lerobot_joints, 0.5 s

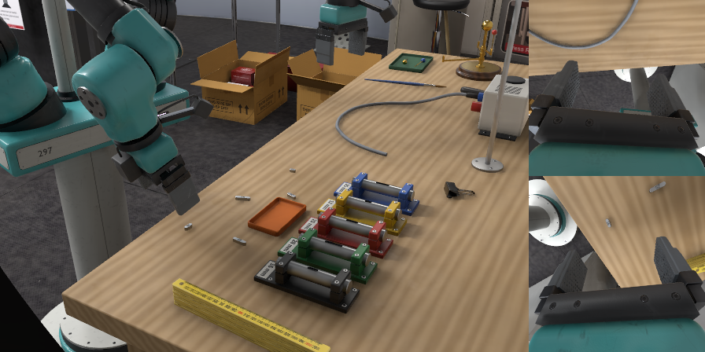R joints -5 42 95 -1 41 -80, 654 -183 97, 3 34 -94, 100 -8 0, 94. L joints 1 24 111 -27 48 19, 562 340 182, 0 0 -100, 0 -100 0, 94. Camera 1302 -602 517, -64 61 -47, 70 72 -1
{"right_j1.pos": -5.3, "right_j2.pos": 42.2, "right_j3.pos": 95.4, "right_j4.pos": -0.5, "right_j5.pos": 40.8, "right_j6.pos": -80.0, "right_grip.pos": 100, "left_j1.pos": 0.6, "left_j2.pos": 24.4, "left_j3.pos": 111.0, "left_j4.pos": -27.3, "left_j5.pos": 47.6, "left_j6.pos": 18.6, "left_grip.pos": 100}

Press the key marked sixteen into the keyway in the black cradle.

{"right_j1.pos": -5.5, "right_j2.pos": 45.8, "right_j3.pos": 92.2, "right_j4.pos": 5.1, "right_j5.pos": 46.1, "right_j6.pos": -98.9, "right_grip.pos": 100, "left_j1.pos": 0.6, "left_j2.pos": 24.4, "left_j3.pos": 111.0, "left_j4.pos": -27.5, "left_j5.pos": 47.7, "left_j6.pos": 18.6, "left_grip.pos": 100}
